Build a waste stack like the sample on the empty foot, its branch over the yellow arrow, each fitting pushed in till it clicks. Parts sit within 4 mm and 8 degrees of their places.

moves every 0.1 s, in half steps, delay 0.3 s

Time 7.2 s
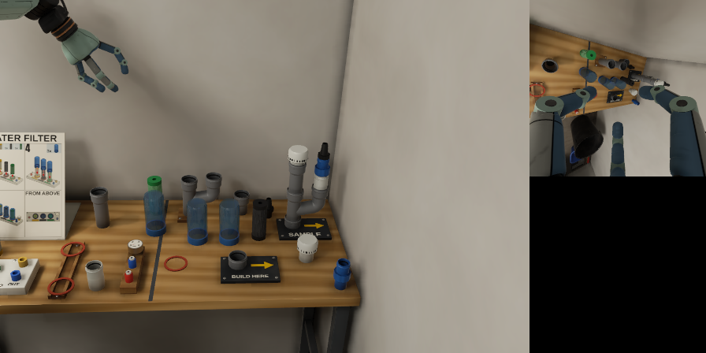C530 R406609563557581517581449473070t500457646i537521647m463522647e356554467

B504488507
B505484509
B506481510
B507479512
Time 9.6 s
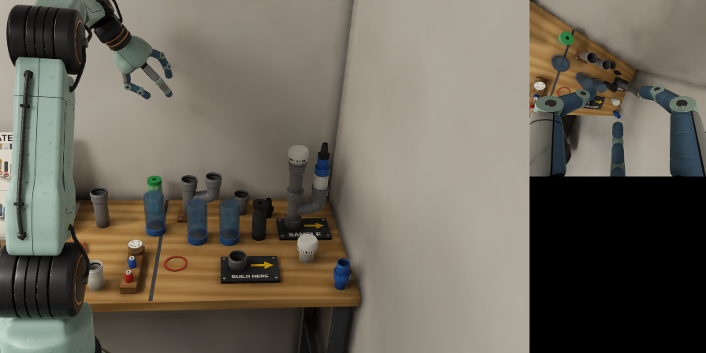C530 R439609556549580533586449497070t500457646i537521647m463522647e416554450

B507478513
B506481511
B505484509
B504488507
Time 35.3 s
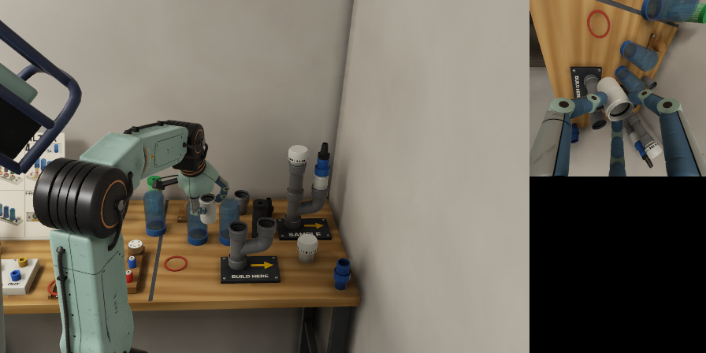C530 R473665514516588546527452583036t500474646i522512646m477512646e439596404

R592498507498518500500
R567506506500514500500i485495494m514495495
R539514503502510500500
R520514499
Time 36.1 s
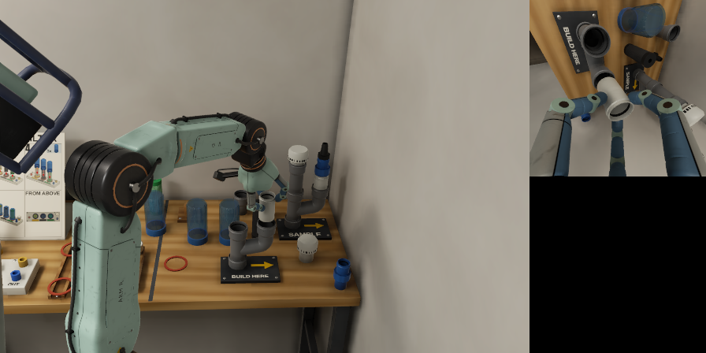C530 R507665516524588541546453576036t500474646i522512646m477513646e443598420

hold
R500508502498500502500
R500516504497500504500
R502520502
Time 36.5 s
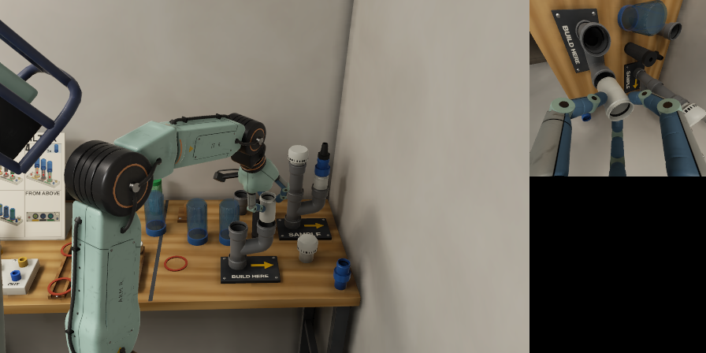C530 R507665516525588540546453575036t500474646i522512646m477513646e443598420

R500520500
R500522500
R500526500
R500526500
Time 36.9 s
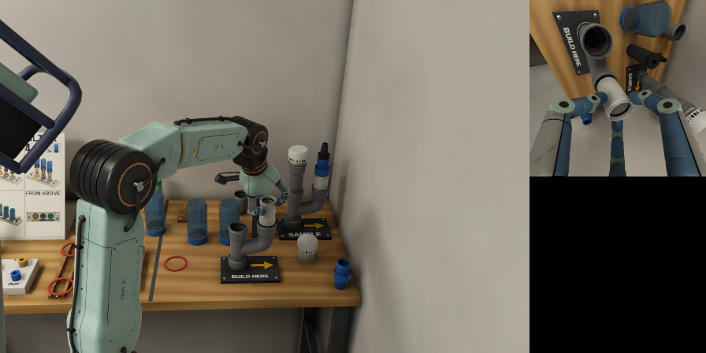C530 R507668516523589539547455576036t500474646i522512646m477513646e444598422

R500522500m515496495
R500514500
hold
hold
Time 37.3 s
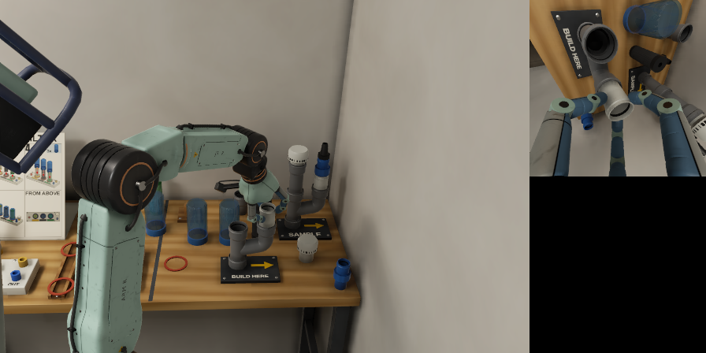C530 R507674516523589539547455576036t500474646i522512646m477513646e445598422

hold
Rt500504499i492497498m508497498
Rt500499500i499500500m500499500
Rt500498500i502501500m498501500
Rt500496500i503502500m497502500
Rt500496500i503502500m497502500
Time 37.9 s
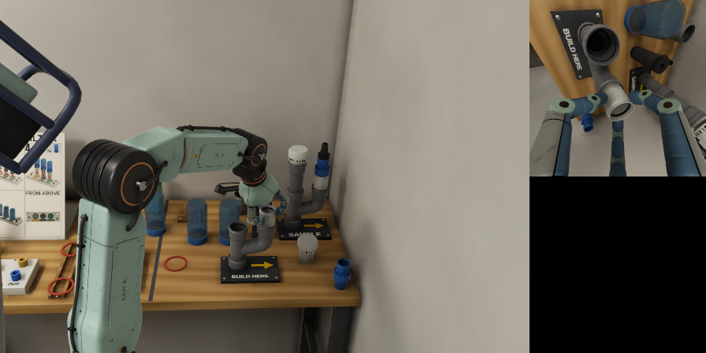C530 R507675516523589539547455576037t500475646i523513647m477514646e445599423

Rt500497500
Rt500498500i503502500
Rt500498501
R500492500496500502500
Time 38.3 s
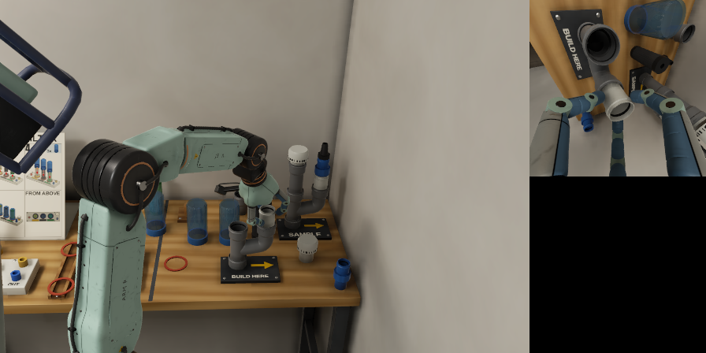C530 R507675516523589539547455576045t500470646i526515647m473516647e445599423

R500476502487500508500
R502464504479498513500
R503456506474498515500m499500500
R502464504476500515500t500512500i489494500m510494500
R502484504483500510500
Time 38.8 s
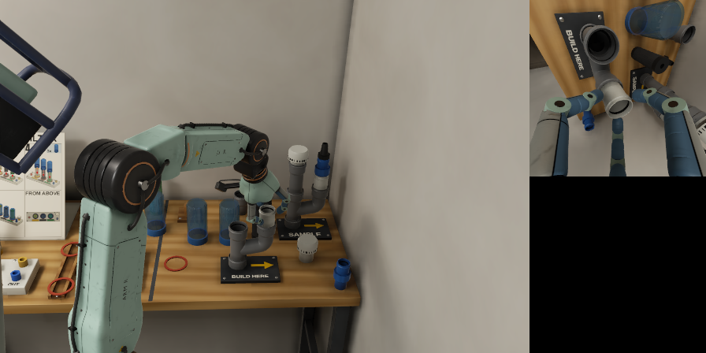C530 R507673516521591535548459578049t500468647i528516647m472516647e446599424

R502496502487500508500t500513500i489494500m511494500
R502498502489500505500t500503499i495497499m505497499
R502500504491500505500t500505498i494496497m506497497
R502502504491500505500t500505500i495497500m504498500
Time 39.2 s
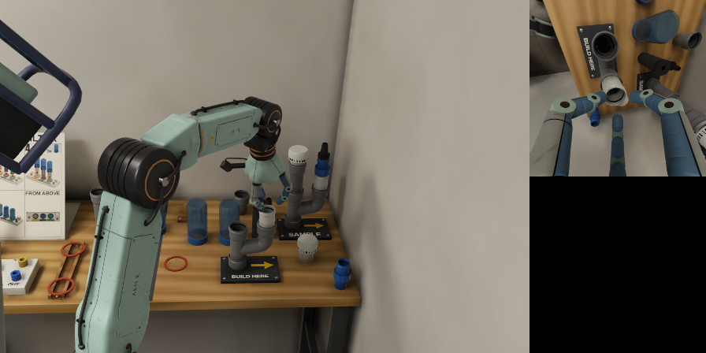C530 R508666517511597519551478583034t500476647i522513647m478512647e452602433

R502504502491500505500t500503501
R502504502491500505500t500503501i498499501
R502504502491500505500t500502499i497498499m503498499
R502506502493500505500t500507497i491495496m509495496
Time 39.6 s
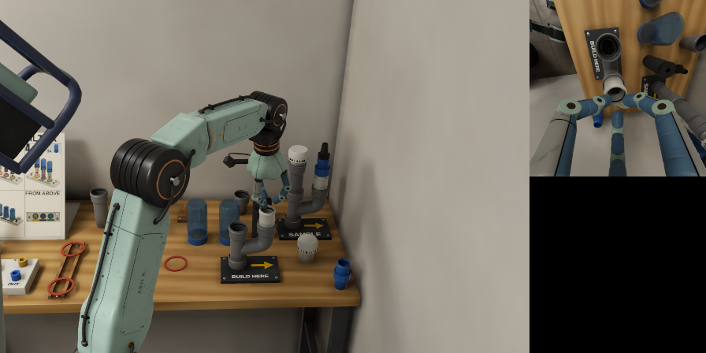C530 R508666517507599512552486584018t500483646i514508645m485508645e456605438

R500506502493500505500t500501500i499500500m501499500
R500506500493500505500t500499501i502501501m499501501
R500508502494500503500
R500510500496500502500t500498501
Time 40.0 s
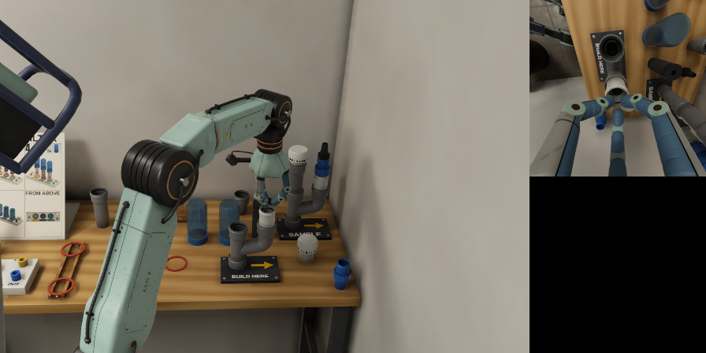C530 R508667517503600505552494585009t500487645i510506646m489506645e459608442

R500512500
R500516500498500502500
R500520500
R500526500
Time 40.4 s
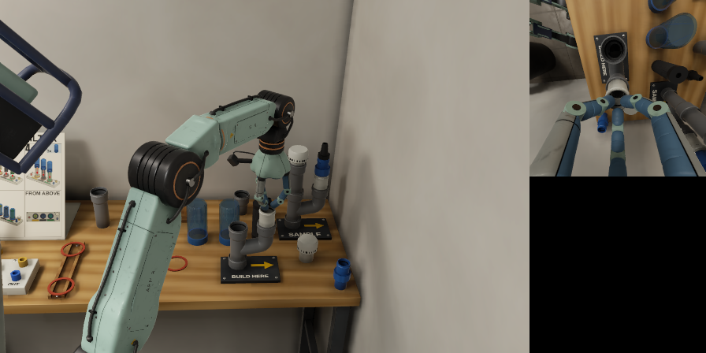C530 R508668517501600500552499585011t500486646i512507646m488507646e460609445

R500536500
R500540500t500496502i504503503m496502503
R502538500t500494503i507504504m493504504
R502536500t500492503i509506505m491505505
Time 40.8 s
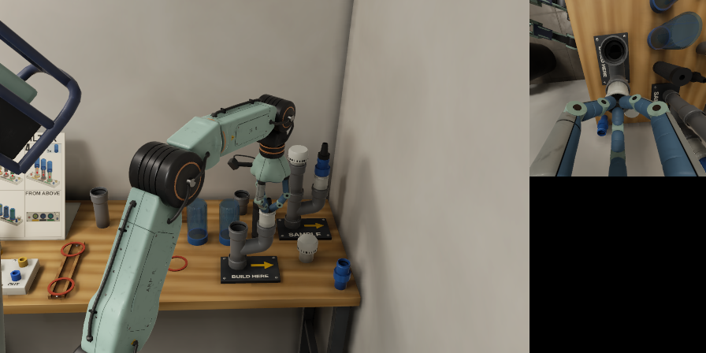C530 R508671517500600500552500585005t500489645i509505645m491505644e461610445

Rt500491504i510506506m489506506
Rt500490504i511507506m488507506
Rt500489505i512508507m487507507
R502528500t500474504i525515506m474515506
R502514500t500458502i540524504m459523504
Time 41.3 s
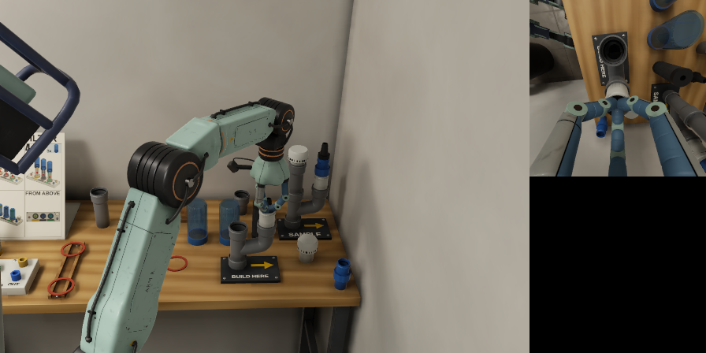C530 R508672517500600501552499585000t500491644i507503643m494503643e461609445

R502490500498498500500t500448500i550530501m448530501
R500458498t500449501i553533500m446532500
R481454506504494498500t500476501i534521498m465522498
R442458519512486497500t500507501i497498500m503499500
R411480527514482496500t500516503i484490503m517490503
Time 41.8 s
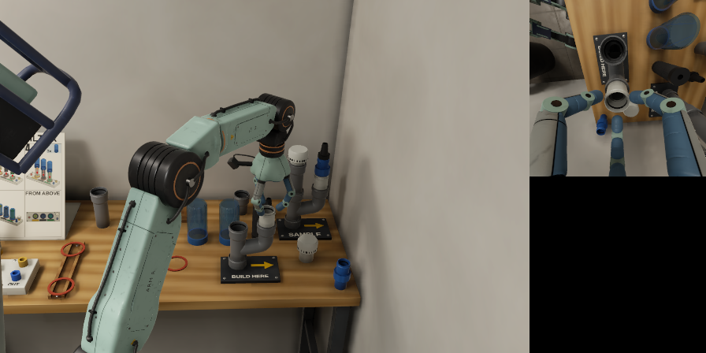C530 R508670517500600501552499586072t500454646i537521647m463521647e461609445

R403496530514480496500i482489503m519489503
R399506533516480498500t500507501
R399508533516482500500
R399510533514482500500
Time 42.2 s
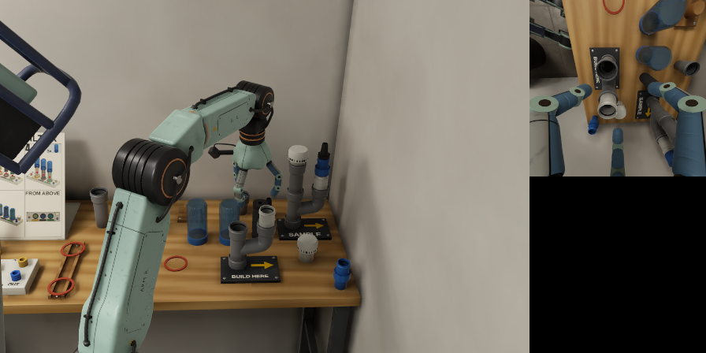C530 R495663522503600508542491590085t500453646i545526646m455526646e455606440

R399512533514480500500
R401512533514482500500
R401510533516482498500
R401510533516480498500
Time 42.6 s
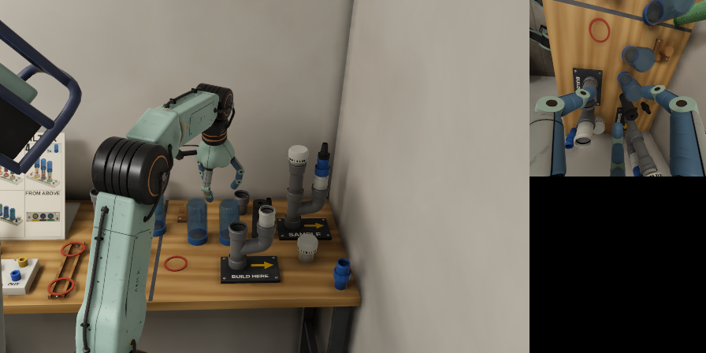C530 R472665529502598520529481594071t500457647i538522647m462522647e448602434

R399512531514480500500
R399512533514480500500
R399512533514480500500
R399514533514482500500
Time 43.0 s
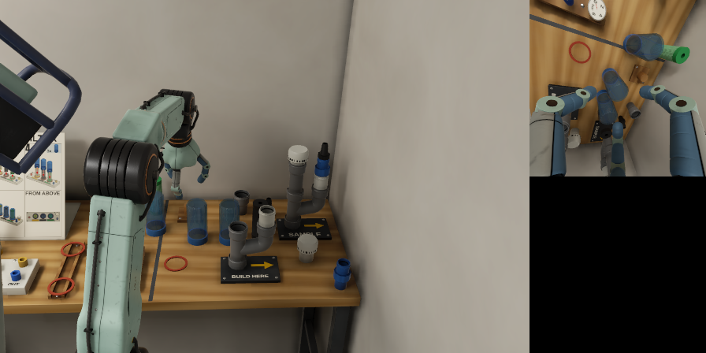C530 R451667537500595530514470594071t500457647i538522647m462522647e445601432

R399512533516482500500
R401512533516480500500
R403514532514480498500
R404516534514482498500
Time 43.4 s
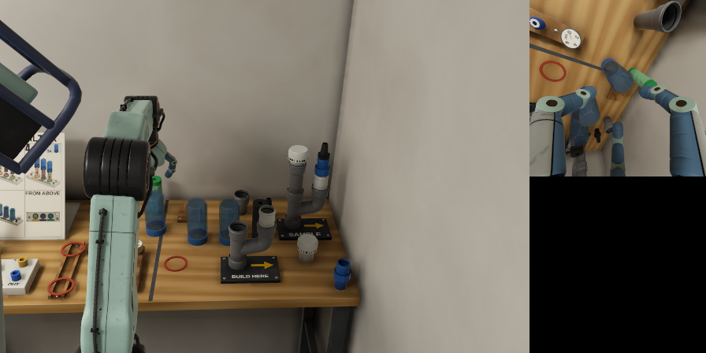C530 R428670544496592540501460592071t500457647i538522647m462522647e443602434

R403518532516482500500
R409520530516480500500
R425520526512482500500
R444524519510486501500
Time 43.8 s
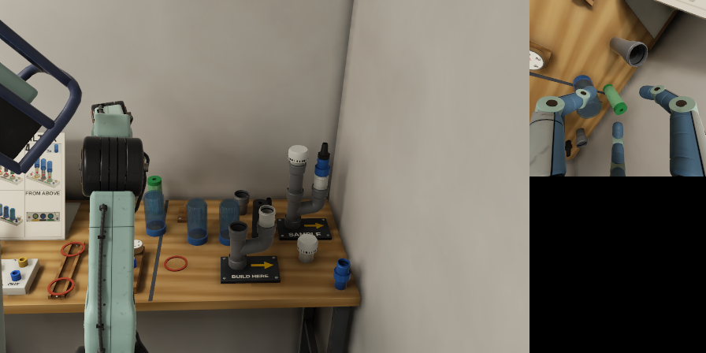C530 R406673552491587549487450586071t500457647i538522647m462522647e439604439

R469524512508490503500
R484518504
R496508500502498502500
hold
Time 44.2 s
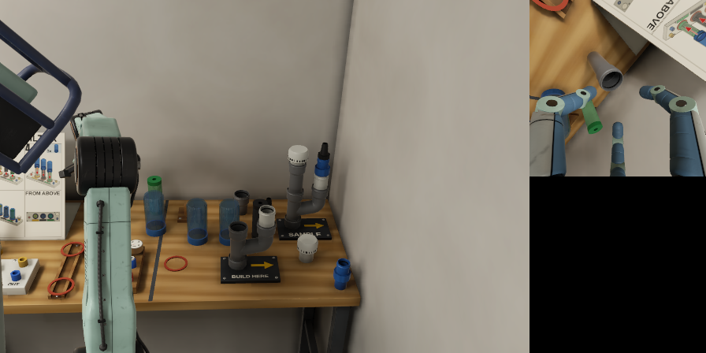C530 R391677557485582555477443579071t500457647i538522647m462522647e434607445

hold
hold
R497508506
R495520511
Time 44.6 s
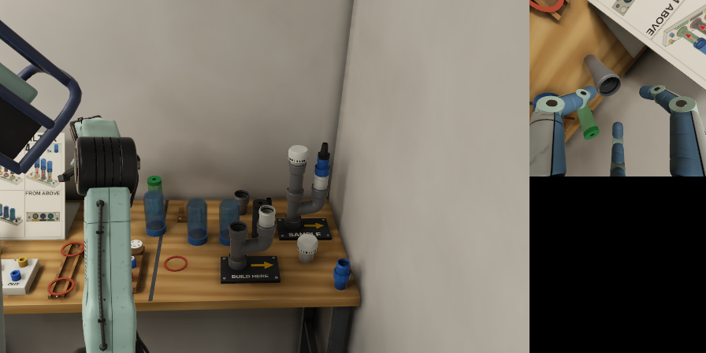C530 R390679557483581556476442578071t500457647i538522647m462522647e434607445

R495534511
R497542504
R498544502
R500544500
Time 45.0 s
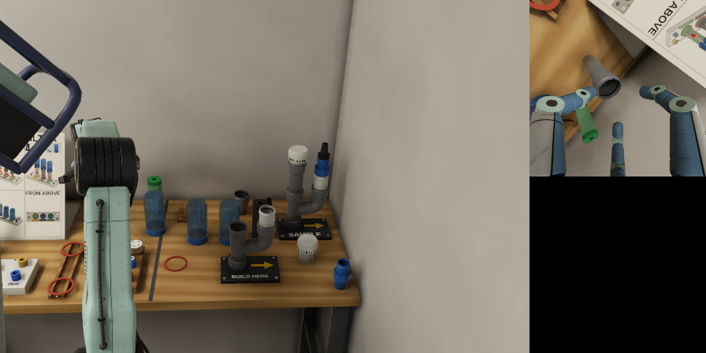C530 R389682559483581556476442578071t500457647i538522647m462522647e433608447

R500536500
R502526500
hold
R500504500
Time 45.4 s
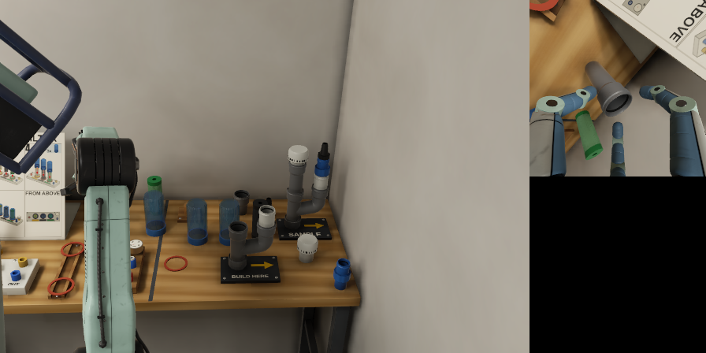C530 R389691559483581556476442578071t500457647i538522647m462522647e432610450

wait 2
Rt500506500i495497500m505497500
hold
Rt500506500
Rt500506499i495497499m505497499
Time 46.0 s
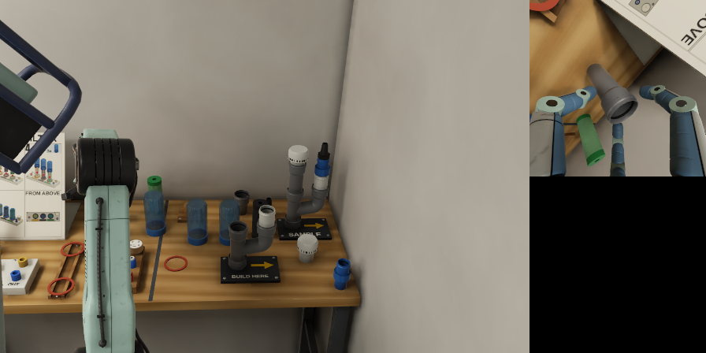C530 R389694559483581556476442578071t500457647i538522647m462522647e432610451

Rt500506499i495497499m505497499
Rt500506500i495497500m505497500
Rt500505500i496497500m504498500
Rt500499500i500499500m504498500
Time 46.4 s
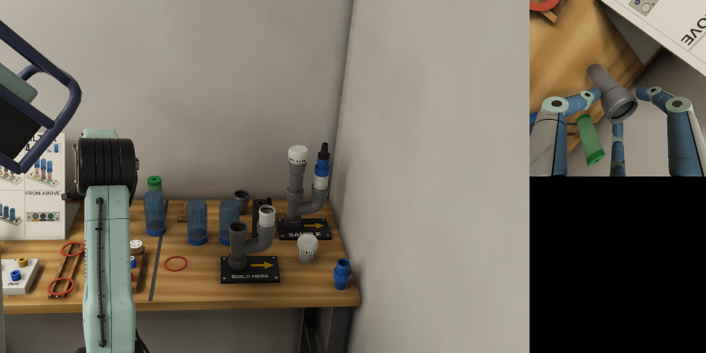C530 R389694559483581556476442578058t500464647i533519647m467519647e432610451

Ri501500500m504497500
Rt500502499i498498499m501499500
Rt500508498i491495497m506496498
Rt500513497i485492495m511494495
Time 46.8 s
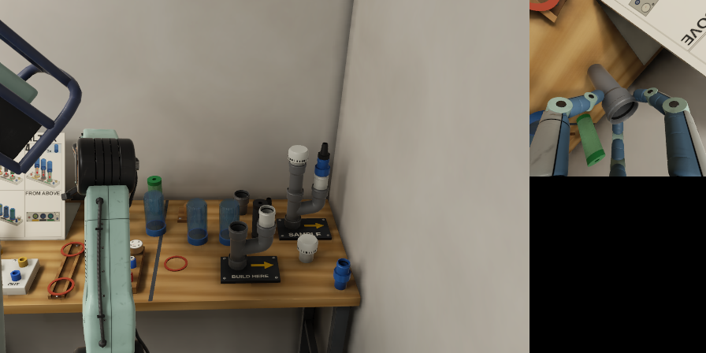C530 R389694559483581556476442578049t500469647i529517647m472516647e432610451

R500498500t500514496i483490494m515491494
R500484500m515492494
R504470498500502500500
R518460484498508500500
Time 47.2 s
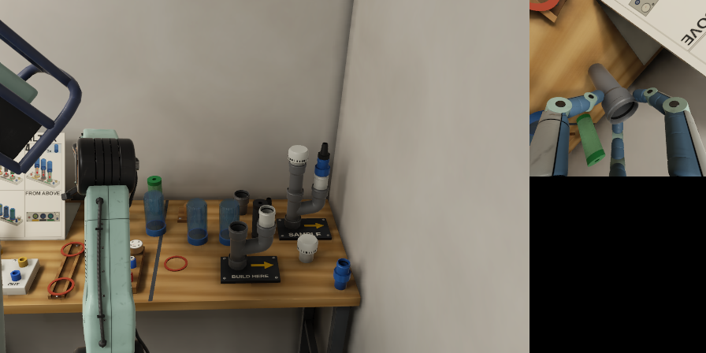C530 R389694559483581556476442578046t500470646i528516646m474515646e432610451

R538456469498514498500
R557456455498516498500
R571460443498518498500
R579462438498518498500
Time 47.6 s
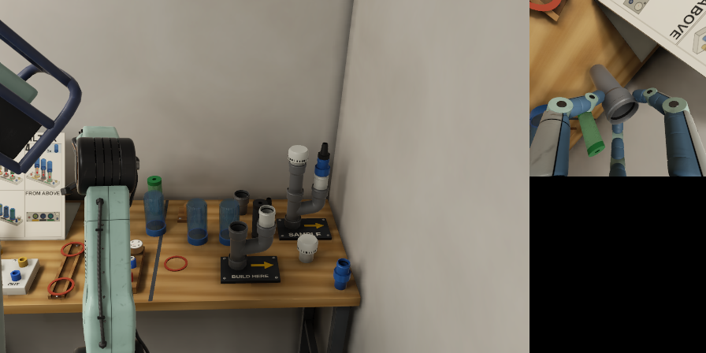C530 R391688558484582556479442579045t500471646i528516646m474514646e433608448

R579464436496518500500
R577466438496518500500
R579466440496518499500
R582466443498518498500
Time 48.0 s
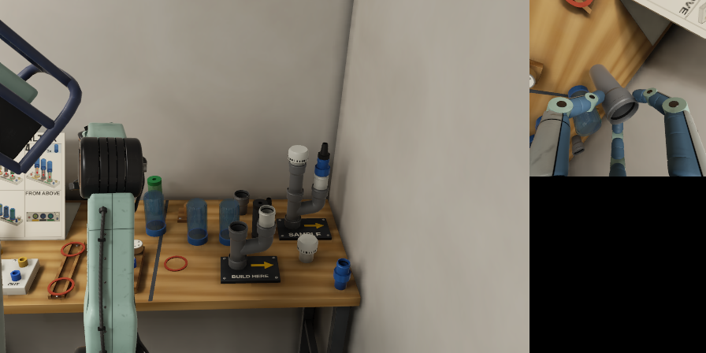C530 R405679546492582556488443581045t500471646i528516646m474515646e440602434

R584464445498518498500
R586464449496518499500
R589462453496518499500
R592462460498516498500
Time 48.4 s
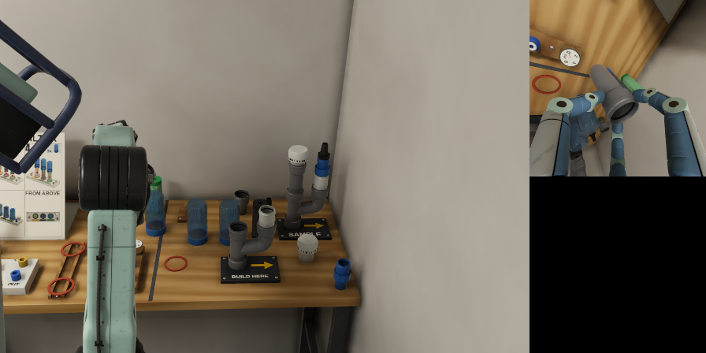C530 R423672533499583555500444583045t500471646i528516646m474515646e445598418

R594460466498516498500
R595460474498518500500
R596460480498518500500
R597460486500516498500
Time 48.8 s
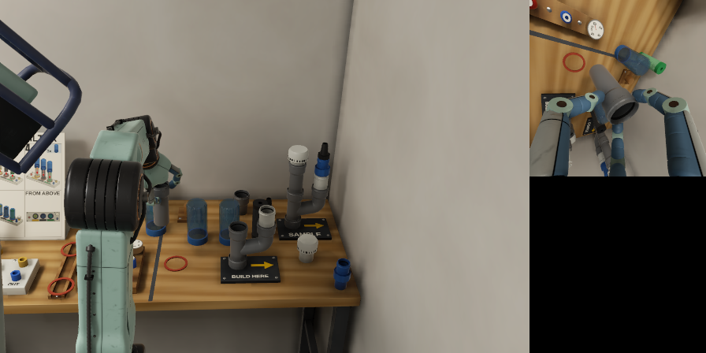C530 R443664522506584554510446583045t500471646i528516646m474515646e446596404

R599462490500516498500
R602468491500518500500i484492495m515493495
R602476493500518500500
R586496493500518498500
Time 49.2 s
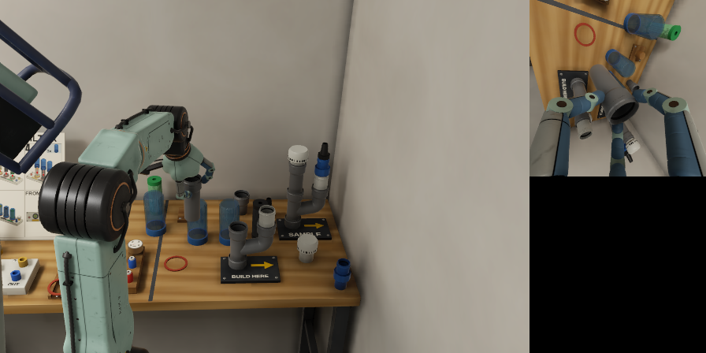C530 R464655517513585552520447582045t500471646i528516646m474515646e440596400

R568516494500516498500
R538528497500512498500
R514528498500508500500
R502516500
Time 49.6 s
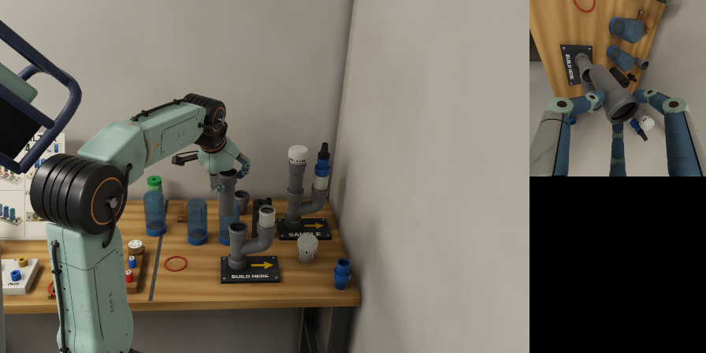C530 R485651515519585550531447579045t500471646i528517646m475515646e437596406

R500506500
hold
hold
R500510496501500496500
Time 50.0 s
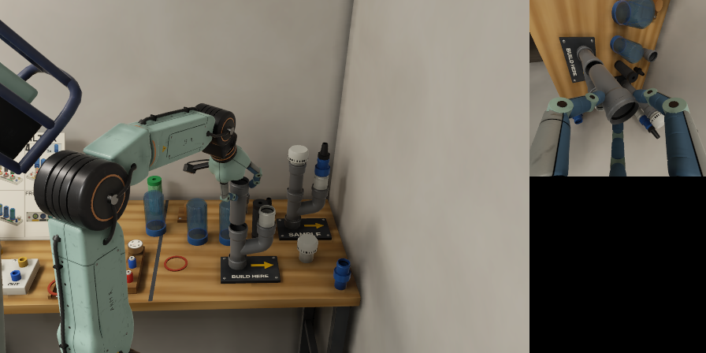C530 R490656515522585548536447577045t500471646i528517646m475515646e437596408

R499518494503500496500
R499520494504500498500
R500520498
R500524500
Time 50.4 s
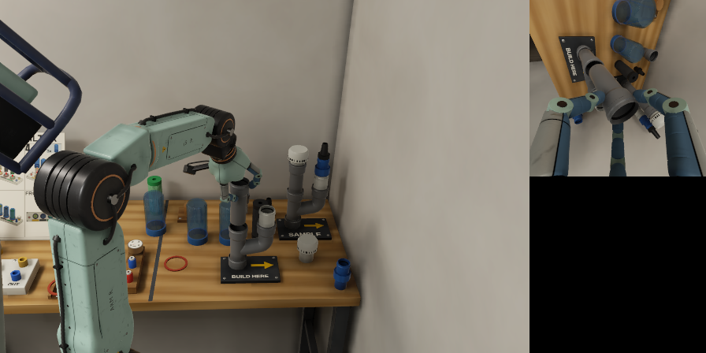C530 R490657515523584549535446577045t500471646i528517646m475515646e437596407

R500528500
R500526500
R500522500
R500514498
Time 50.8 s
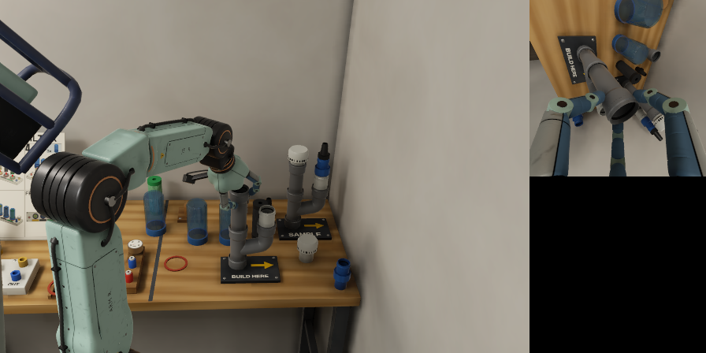C530 R490662514524583550534444576045t500471646i528517646m475515646e437596406

Ri484490494m515494494
hold
hold
Rt500509497i487493496m511495496
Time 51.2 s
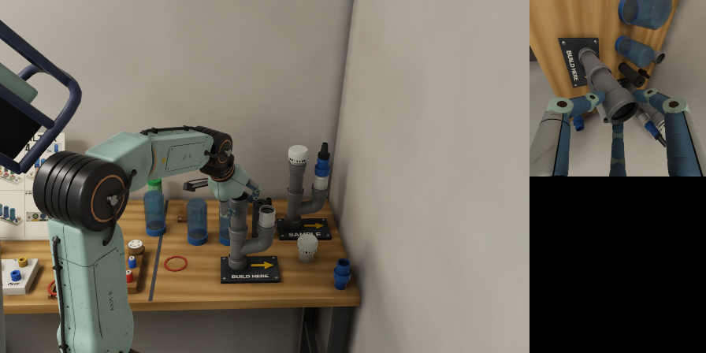C530 R490666514524583550534444576045t500471646i528517646m475515646e437596407

Rt500503499i495498499m504498499
Rt500499500i501501500m499500500
Rt500497500i503501500m497501500
Rt500495500i504502500m496502500
hold
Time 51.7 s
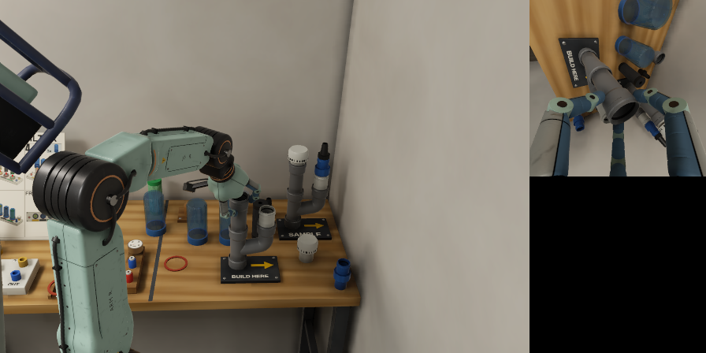C530 R490666514524583550534445576046t500471646i528517647m475516646e437596407

Rt500496500
Ri499499500m498501500
R500496502498500500500
R500480502491500505500t500499500
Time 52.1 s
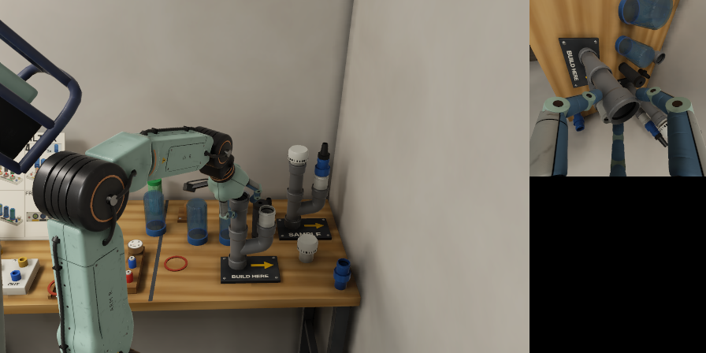C530 R490666514524583550534445576056t500466646i533519647m470518646e437596407

R500462504481500508500m499500500
R503450506471500514500
R503448508470500516500t500506500i495497500m505497500
R503468506473500513500t500512500i489494500m510494500
R500488504479500509500t500512500i489494500m510494500
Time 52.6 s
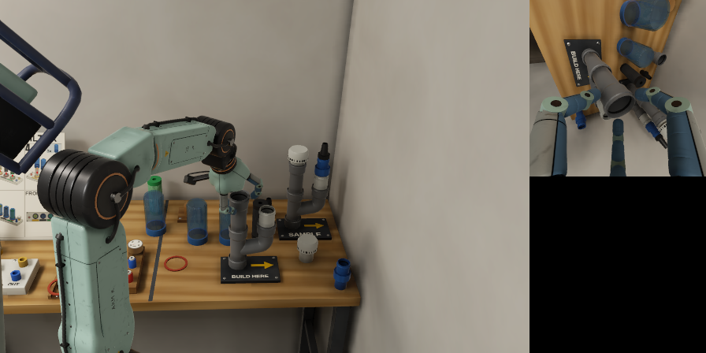C530 R490662514521587544536451580057t500464646i531518647m469519646e439596410

R500500504485500506500t500512500i489494500m510494500
R502502504487500508500t500503500i498498499m502498500
R502502504485500508500t500504499i494496498m506496498
R502504504485500508500t500504500i496497500m504498500
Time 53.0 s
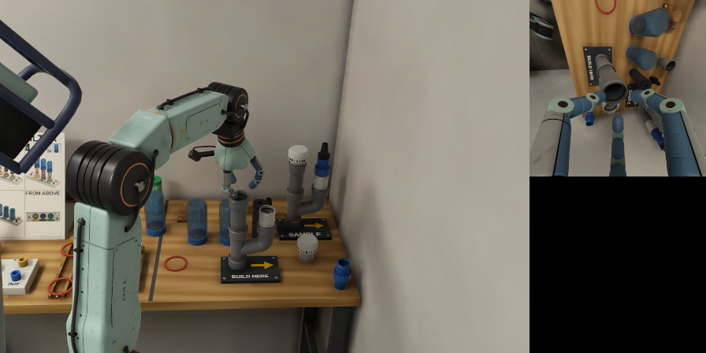C530 R490655515512596525540472587038t500474647i523514647m476514647e444598421

R500506504487500506500i497498500
R500506502489500505500i498499501m503499501
R500506502489500505500t500503499i496498499m504498499
R502506504489500505500t500508496i490494495m510494495
